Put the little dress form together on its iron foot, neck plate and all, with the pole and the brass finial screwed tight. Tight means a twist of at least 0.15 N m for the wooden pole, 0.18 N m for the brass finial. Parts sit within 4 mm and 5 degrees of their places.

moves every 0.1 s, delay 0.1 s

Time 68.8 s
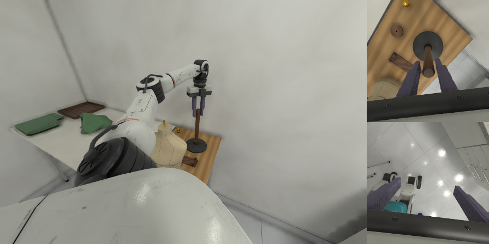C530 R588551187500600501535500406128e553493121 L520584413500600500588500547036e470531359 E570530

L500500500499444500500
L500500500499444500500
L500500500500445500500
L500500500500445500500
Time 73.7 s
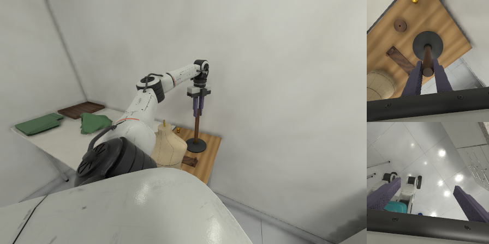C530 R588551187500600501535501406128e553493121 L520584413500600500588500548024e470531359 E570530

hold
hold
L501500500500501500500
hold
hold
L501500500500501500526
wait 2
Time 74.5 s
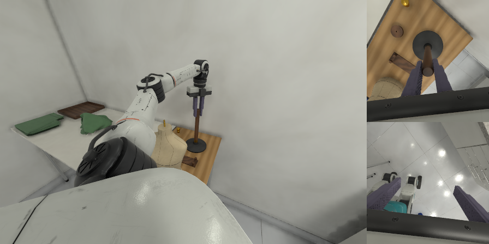C530 R588551187500600501535500406128e553493121 L520584413500600499593500537024e470531359 E570530

hold
hold
hold
L499499500
L499493500
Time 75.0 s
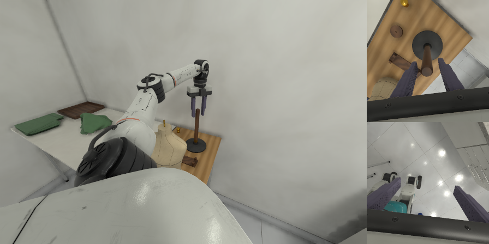C530 R588551187500600501535500406128e553493121 L520584413500600499593500536050e470531359 E570530

L500486500
L500478500
L500473500
L500476500
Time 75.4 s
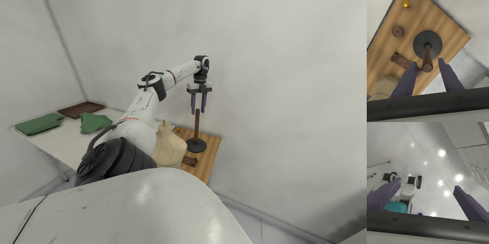C530 R588551187500600501535500406128e553493121 L520578413500600500593500536050e472529359 E570530

L500483500
L500492500
hold
L500500500
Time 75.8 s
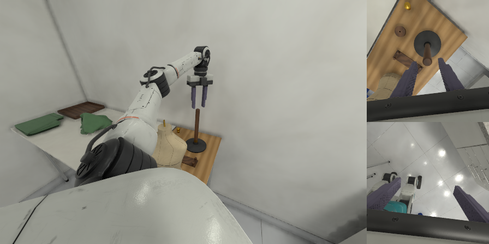C530 R588551187500600501535500406128e552493121 L520570413500600499593500536050e475526358 E570530

hold
hold
B496500494
B490500485
B483500474
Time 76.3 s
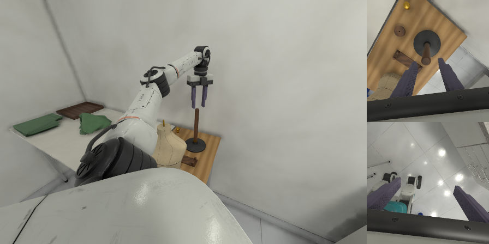C530 R588551187500600500535500406128e553493122 L520570413500600499593500536050e474526358 E570530

L500499499 B477501463
R499500499 B471501454
R499500499 B465502446
L500499499 B461502439
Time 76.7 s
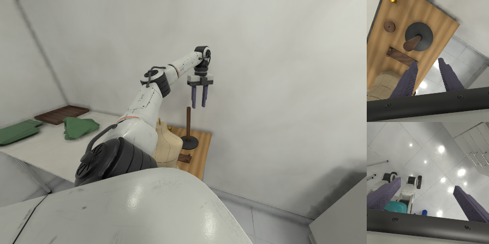C530 R588551187500600500535501406128e556493123 L520570413500600499593500536050e474526358 E570530

L500499499 B457503433
B454503428
B453503425
R499499499 L500500500 B452503424
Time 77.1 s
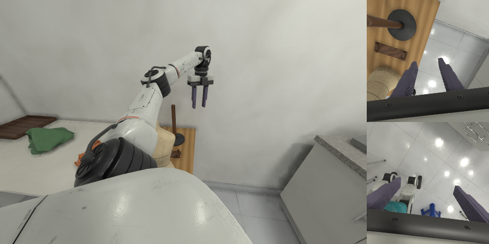C530 R588551187500600501535501406128e558493124 L520570413500600499593500536050e474525359 E570530

B452504424
B453504425
B455503428
B457502433
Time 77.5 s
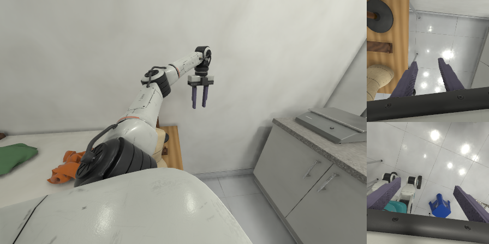C530 R588551186500600501535501406128e558493124 L521570413500600499593500536050e474525359 E570530

L500500500 B461502440
R500500501 B466502447
L499501502 B472502455
B478501464
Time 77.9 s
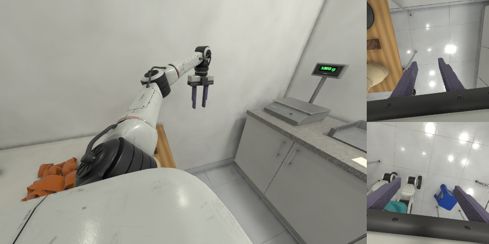C530 R588551187500600501535501406128e556493123 L521570413500600500593500536050e475526359 E570530

B484500474
R501500501 L500500500 B491500485
R501500502 L499500500 B497500496
B500500506
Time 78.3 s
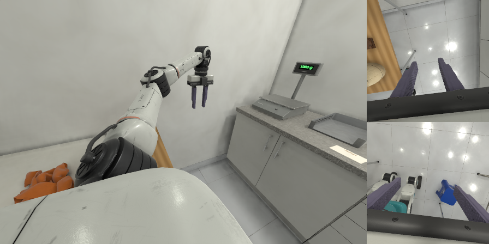C530 R588551187500600501535501406128e553493121 L520570413500600500593500536050e475526358 E570530

L500501501 B500500515
B500500523
R500500500 L498500500 B500500532
B500500540
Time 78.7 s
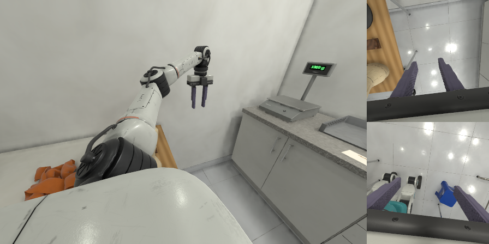C530 R588551187500600501535501406128e551493121 L520570413500600500593500536050e476526358 E570530

L499501501 B500500547
B500500554
B499500560
R500500501 L499500500 B499500566
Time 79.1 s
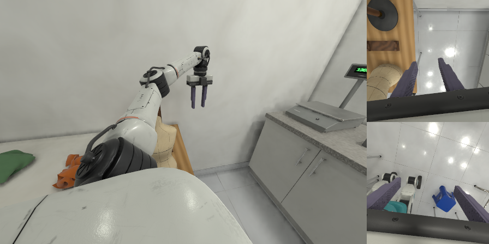C530 R588551187500600500535500406128e550493120 L519570413500600500593500536050e478526358 E570530

B500500571
B500500574
B500500576
B500500578
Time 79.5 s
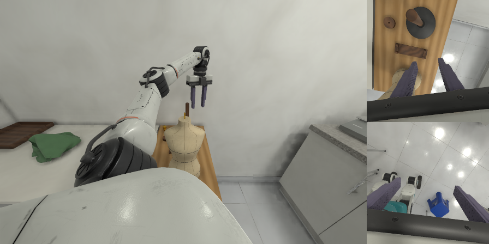C530 R588551187500600500535500406128e550493120 L519570413500600499593500536050e478526358 E570530

B500500579
B500500579
B500500578
B500500576
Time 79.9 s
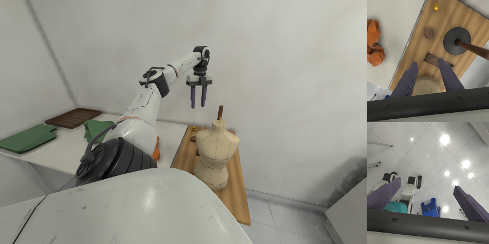C530 R588551187500600500535500406128e550493120 L519570413500600499593500536050e478526358 E570530

B500500572
B500500568
B500500563
B500500557
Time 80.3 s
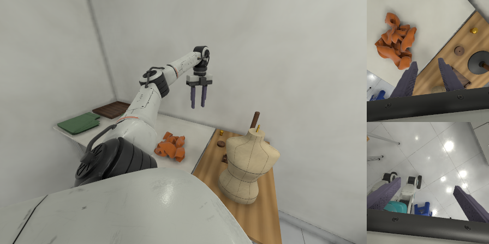C530 R588551187500600500535500406128e550493120 L519570413500600499593500536050e477526358 E570530

B500500550
L501500500 B500500543
B500500535
R500500499 B500500527
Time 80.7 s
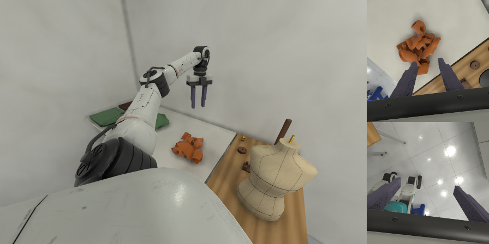C530 R588551187500600500535500406128e551493121 L519570413500600499593500536050e476526358 E570530

L501500499 B500500518
B500500509
R500500499 L501500500 B504500503
L501500500 B515500500
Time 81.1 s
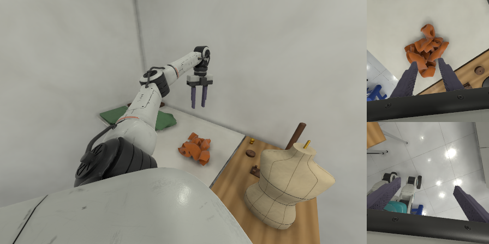C530 R588551187500600500535500406128e553493121 L520570413500600499593500536050e474526358 E570530

B530500499
B544500499
B552500500
B554500500
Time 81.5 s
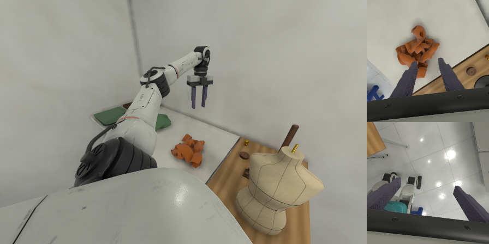C530 R588551187500600501535500406128e550493120 L520570413500600500593500536050e472526357 E570530

B550500500
B541500500
B528500500
B513500500
